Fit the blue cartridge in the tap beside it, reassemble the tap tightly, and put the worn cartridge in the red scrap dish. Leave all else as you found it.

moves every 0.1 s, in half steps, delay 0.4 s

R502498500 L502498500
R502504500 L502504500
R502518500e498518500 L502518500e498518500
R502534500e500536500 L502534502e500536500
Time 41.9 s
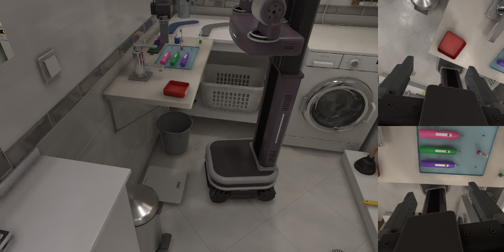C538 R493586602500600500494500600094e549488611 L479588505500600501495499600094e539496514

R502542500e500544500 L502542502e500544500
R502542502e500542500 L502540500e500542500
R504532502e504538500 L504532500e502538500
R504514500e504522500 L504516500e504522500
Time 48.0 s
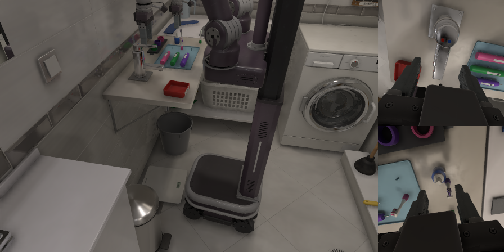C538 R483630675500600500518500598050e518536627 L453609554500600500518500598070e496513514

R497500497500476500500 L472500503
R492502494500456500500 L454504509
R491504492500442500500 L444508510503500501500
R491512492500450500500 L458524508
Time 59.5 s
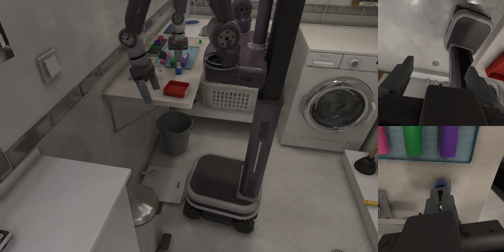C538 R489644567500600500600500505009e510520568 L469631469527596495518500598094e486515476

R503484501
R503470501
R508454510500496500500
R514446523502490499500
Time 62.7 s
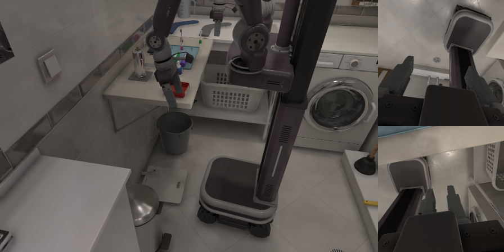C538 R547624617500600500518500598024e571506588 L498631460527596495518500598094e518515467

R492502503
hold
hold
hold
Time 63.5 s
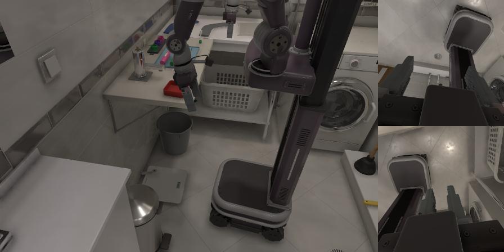C538 R558624614500600500518500598024e580506585 L509631457528596495518500598094e527515464

R502502499 L502502499
R502506499e500508500 L502506499e500508500
R502512499e501516497 L502512499e502516499
R502520499e501522497 L502520499e502522499
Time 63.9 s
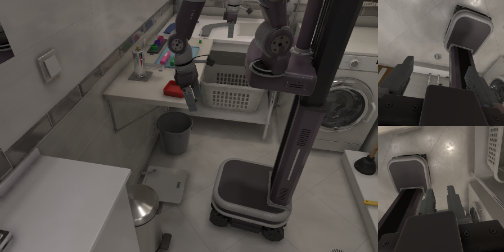C538 R559624614500600500518500598024e580506585 L509631457527596495518500598094e527515464

R502526499e500528500 L502526499e500528500
R502532499e500534500 L502532499e500534500
R502538499e500538500 L502538499e500538500
R502544499e499542503 L502544499e497544499
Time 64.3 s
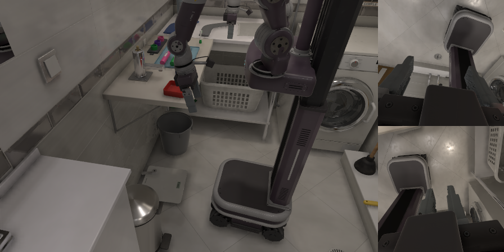C538 R559626614500600500518500598024e580508585 L509633457527596495518500598094e527517464

R502548499e496546506 L502548499e496546499
R502548499e497546505 L502548499e496546499
R502544499e499544503 L502546499e497546499
R502540499e500542500 L502540499e500542500
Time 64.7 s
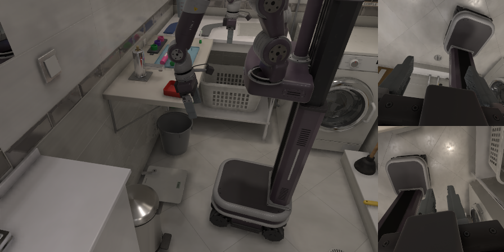C538 R559633614500600500518500598024e580515586 L509640457527596495518500598094e527524464

R502538499e501540497 L502538499e502540499
R502540499e501542497 L502540499e502542499
R502542499e500544500 L500542500e500544500
R500544500e498544501 L500544500e498544501
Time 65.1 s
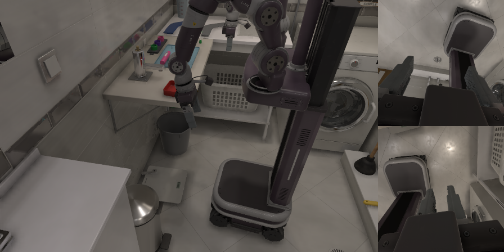C538 R559644614500600500518500598024e579525587 L509651457528596495518500598094e526534464

R500540500e500542500 L502540499e500542500
R502540499e500540500 L502540499e500540500
R504540499e500540500 L502540499e500540500
R502538499e501540497 L502538499e502540499
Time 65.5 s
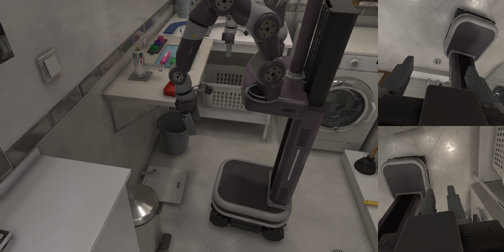C538 R559653614500600500518500598024e579534586 L509660457527596495518500598094e526543464

R500540500e500542500 L502540499e502542499
R502540499e500542500 L502540499e500542500
R502540499e500540500 L500540500e500542500
R502538499e501540497 L502538499e500540500
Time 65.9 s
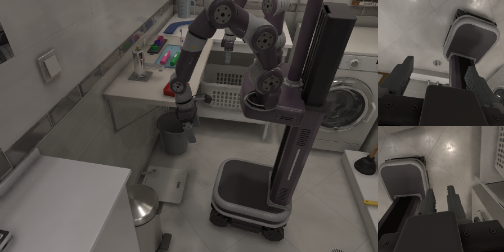C538 R559662614500600500518500598024e579543587 L509669457528596495518500598094e526553464

R502538499e501540497 L502538499e502540499
R502542499e500542500 L502542499e500542500
R502542499e500542500 L500542500e500544500
R500538500e501540497 L500538500e502540499
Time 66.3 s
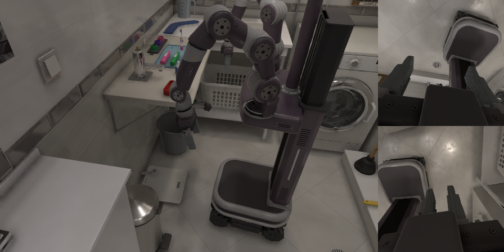C538 R559671614500600500518500598024e579552587 L509678457528596495518500598094e526562464

R500540500e500542500 L502540499e500542500
R502540499e500542500 L502542499e500542500
R502542499e500542500 L502542499e497544499
R502540499e500542500 L502540499e500540500
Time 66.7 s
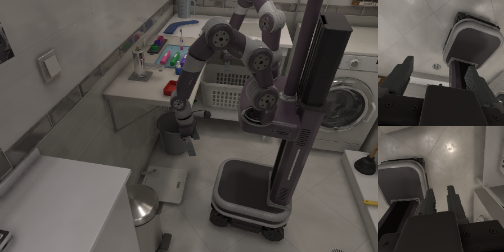C538 R559681614500600500518500598024e580564586 L509688457527596495518500598094e526573464

R500538500e499540498 L502538499e502540499
R502538499e500540500 L499538498e502540499
R502540499e500542500 L500540500e500542500
R502540499e500542500 L502540499e500542500
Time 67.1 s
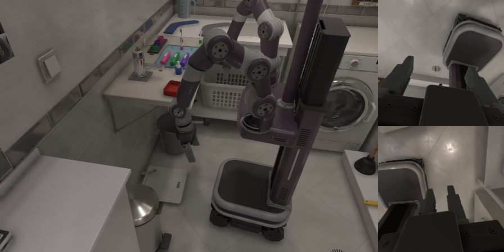C538 R559690614500600500518500598024e579573586 L509697457528596495518500598094e526582464

R500540500e500540500 L502540499e500540500
R502540499e498542501 L502540499e500540500
R502540499e500540500 L502538499e500540500
R502538499e500540500 L500538500e500538500
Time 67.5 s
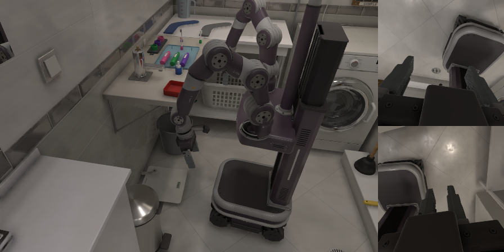C538 R559698614500600500518500598024e580579586 L509705457527596495518500598094e526589464

R500536500e499540498 L500538500e500540500
R500538500e501540497 L502538499e502540499
R502540499e500542500 L502540499e500542500
R502540499e500542500 L502540499e500542500
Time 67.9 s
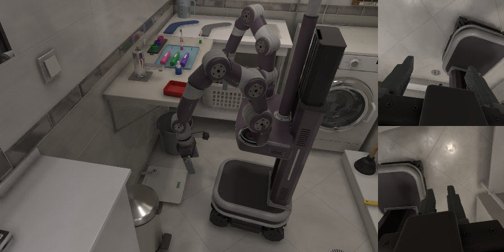C538 R559707614500600500518500598024e579588587 L509714457528596495518500598094e526597464

R501536497e501540497 L500536500e502540499
R499530498e504536494 L500530500e506534500
R500524500e504530494 L502524499e506530500
R502516499e503522497 L502518499e504520501
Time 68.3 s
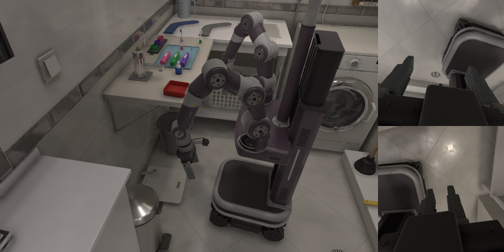C538 R559716614500600500518500598024e580599586 L510724457527596495518500598094e526608464

R502510499e500512500 L502510499e502514499
L500504500e501506502
Le499502498
hold
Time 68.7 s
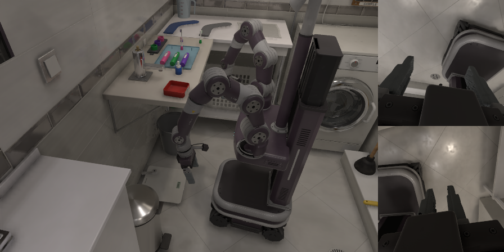C538 R559722614500600500518500598024e580605585 L509730457527596495518500598094e527614464

hold
R502502499 L502502499
R502508499e499508503 L502508499e497508499
R500516500e500518500 L502516499e498516501
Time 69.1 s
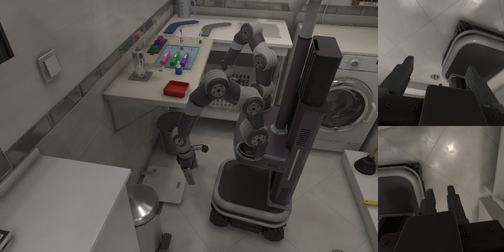C538 R559724614500600500518500598024e580606585 L509731457527596495518500598094e527615464

R500524500e502526499 L500524500e500524500
R502532499e502534499 L500530500e500532500
R502538499e499538503 L500538500e500538500
R500544500e496542506 L502546499e496544499
R500548500e496544506 L502548499e493544498
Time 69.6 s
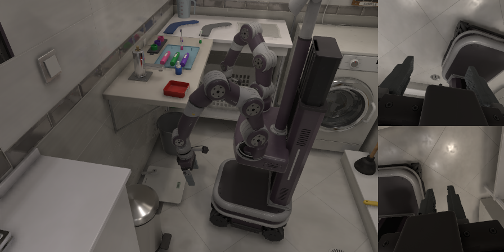C538 R559726614500600500518500598024e580608585 L510733457527596495518500598094e527617464

R500544500e497544503 L502544499e496542499
R502540499e500540500 L500540500e500540500
R502538499e500540500 L500538500e500540500
R502536499e502538499 L500536500e502538499
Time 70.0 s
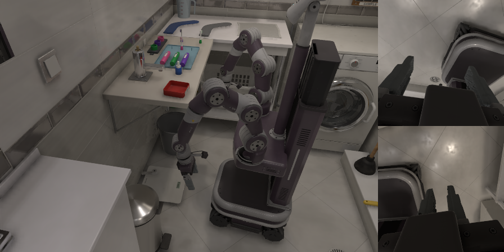C538 R559734614500600500518500598024e580616586 L509741457527596495518500598094e526625464

R500538500e500540500 L502538499e500540500
R500538500e500540500 L502538499e500540500
R502538499e500538500 L500538500e502540499
R502538499e500540500 L500538500e500540500
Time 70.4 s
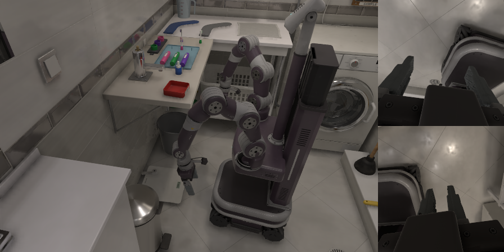C538 R559743614500600500518500598024e579625586 L509751457527596495518500598094e526634464

R500540500e500540500 L502540499e500540500
R500538500e500540500 L502538499e500540500
R502536499e500538500 L500536500e500538500
R502538499e500538500 L500538500e500538500
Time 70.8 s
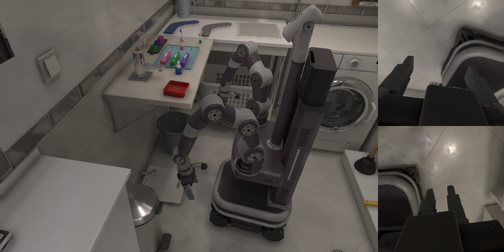C538 R559753614500600500518500598024e579636586 L509760457527596495518500598094e526645464

R500538500e500538500 L500538500e500538500
R500536500e500538500 L500536500e500538500
R500536500e500538500 L502536499e500538500
R502536499e502538499 L502536499e500538500
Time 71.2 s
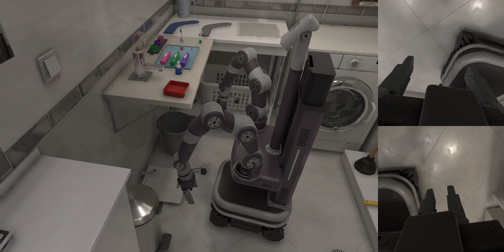C538 R559762614500600500518500598024e579644587 L510769457527596495518500598094e526653464

R502536499e501538497 L500536500e502538499
R502538499e500540500 L500538500e500540500
R500538500e500540500 L500538500e500540500
R500536500e500538500 L502538499e500538500
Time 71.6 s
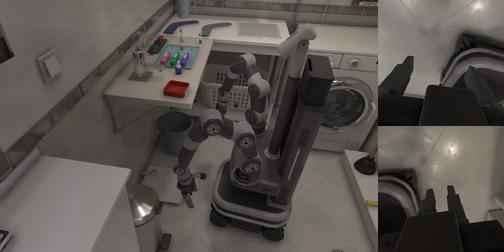C538 R559770614500600500518500598024e579652586 L510777457528596495518500598094e526661464

R500536500e500538500 L502536499e500538500
R500538500e500538500 L500536500e500538500
R500538500e500540500 L500538500e500540500
R502538499e500538500 L500538500e500540500
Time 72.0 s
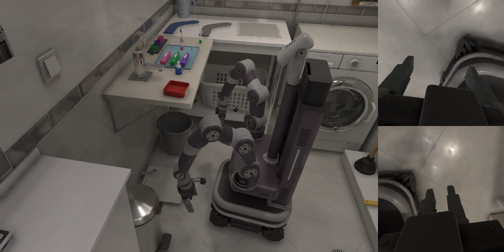C538 R559777614500600500518500598024e579659586 L509784457528596495518500598094e526668464

R502538499e500538500 L500538500e500538500
R500536500e500538500 L500536500e500538500
R500536500e501538497 L502536499e500538500
R500532500e503536495 L502532499e504534501
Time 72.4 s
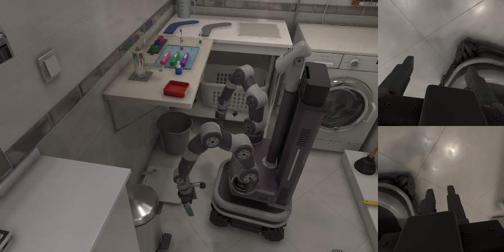C538 R559787614500600500518500598024e579669586 L510794457528596495518500598094e526678464

R500524500e506530492 L500524500e509530501
R502514499e504520494 L500514500e506520500
R502506499 L500506500
hold
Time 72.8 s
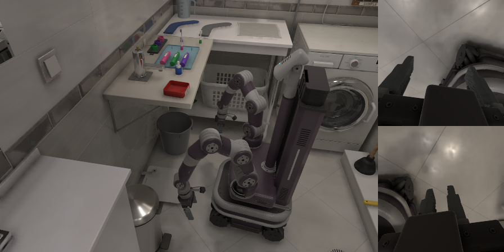C538 R559794614500600500518500598024e580675586 L510801457527596495518500598094e526684464

hold
hold
R488506502503492501534
R470514506506480504500
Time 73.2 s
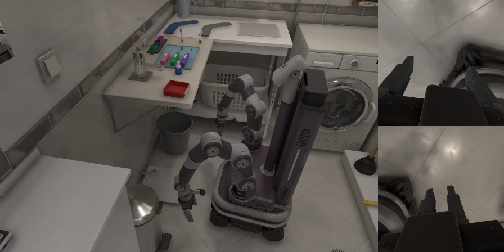C538 R559797614500600500518500598024e580680585 L510805457527596495518500598094e527689464

R442524509509464508500
R416536513515448512500
R392548511521432514500
R376552507527422517500
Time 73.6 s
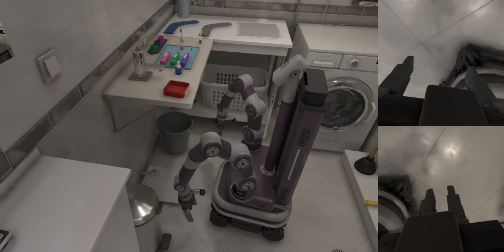C538 R558798614500600501516499599026e580680586 L509805457527596495518500598094e527689464

R365556500529414518500
R367554493531416517500e437568494 Le498500501
R371552486533418517500
R377550478535420518500
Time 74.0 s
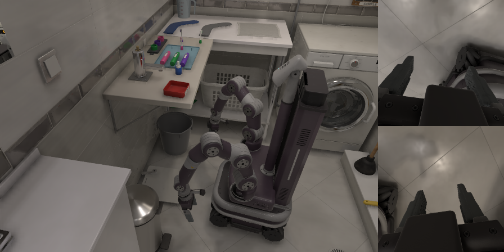C538 R541806616491599509480489597058e569686589 L509805457527596495518500598094e527689464

R381548470540420518500
R382550463540420518500
R386548460542420518500
R393546456542422520500
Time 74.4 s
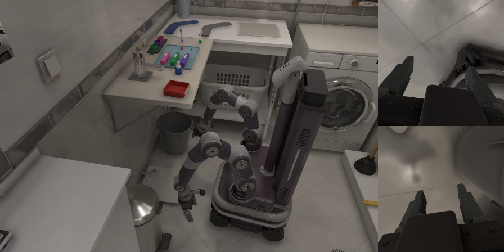C538 R513818615471594519430466563058e555701588 L509805457527596495518500598094e527689464

R402544452545424523500
R409544448548424524500
R419540445549426526500
R429538444549430528500
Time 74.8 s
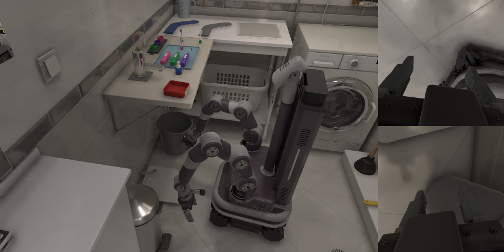C538 R485830607446582520416446495058e541721584 L509805457527596495518500598094e527689464

R439538442550432530500
R448534444551434532500e511604490 Le496500501
R462528449548442530500
R478522459540452527500
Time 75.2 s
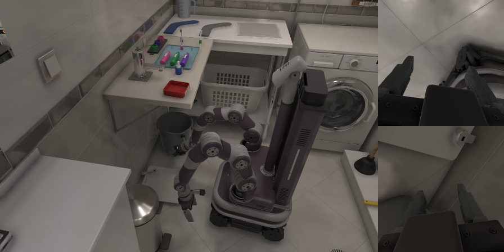C538 R466840596425565510445447436058e535740582 L509805457527596495518500598094e527689464

R488514470528466520500
R494508483518480515500
R498502494509490508500
hold
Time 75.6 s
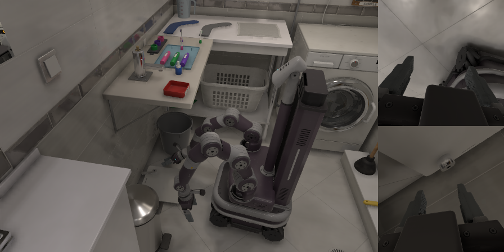C538 R457847586413549495486466407058e536756580 L509805457527596495518500598094e527688464

hold
hold
hold
hold
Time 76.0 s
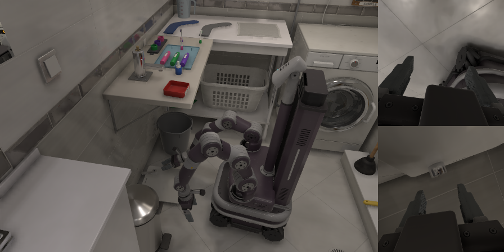C538 R455849581410541486506480402058e537763580 L509805457527596495518500598094e527689464

hold
R499500503
hold
R500498500
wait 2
R491504499505498503500
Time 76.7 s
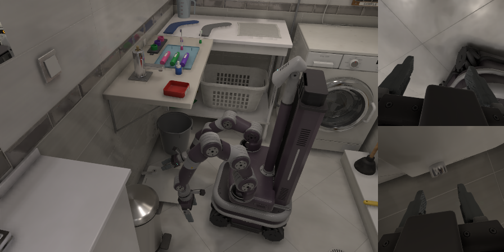C538 R455850582410541486506480402058e537764581 L509805457527596495518500598094e527689464

R477512495511494503500
R459526490520490502500
R446534489525488504500
R448534490523492505500
R458526493516494503500
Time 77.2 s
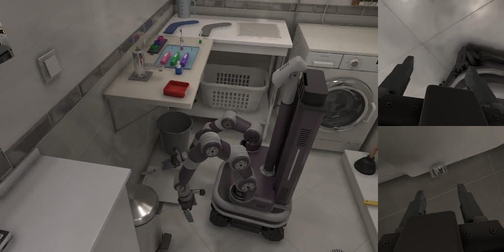C538 R454850581410541486507482402058e536765581 L509805457527596495518500598094e527689464

R469518496
R478514497
R487506498
R496502499
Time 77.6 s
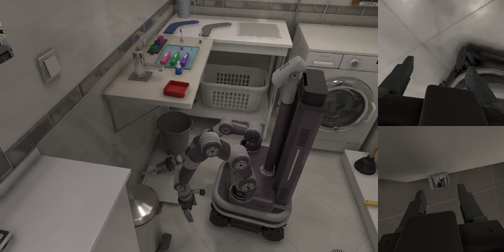C538 R444857579410540485515497401058e535777578 L509805457527596495518500598094e527689464

hold
hold
R498502501
R497506499500500500460
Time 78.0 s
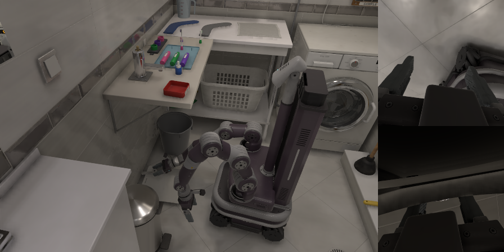C538 R439860578410541485516500401058e535784576 L509805457527596495518500598094e527689464

R497504499500500500460
R500500500500500500460
R500498500500500500490
R500498500500500500490
